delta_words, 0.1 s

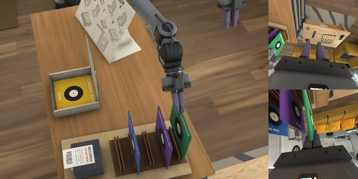R 169 942 613, 16 65 -74, 98 0 21, 7. L 387 841 954, 10 94 -32, 95 0 30, 23. Base. Camera 1181, 0 80 60, 100 -1 0

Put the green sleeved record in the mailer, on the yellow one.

R up 49 near 1 tipaway 0 close 7 L right 0 B500500500
